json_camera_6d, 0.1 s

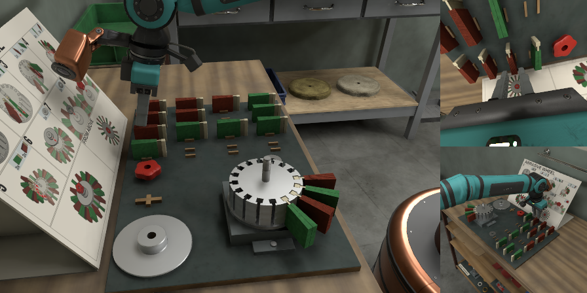R -155 -61 734, -20 82 54, 11 56 -82, 22. Camera 441, -1 -82 -57
{"arm": {"position": [-0.155, -0.061, 0.734], "rotation": [0.975, 0.105, 0.198, 0.106, 0.565, -0.818], "gripper": 0.022}}

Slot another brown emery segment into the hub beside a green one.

{"arm": {"position": [-0.155, -0.056, 0.738], "rotation": [0.975, 0.104, 0.198, 0.106, 0.565, -0.819], "gripper": 0.022}}
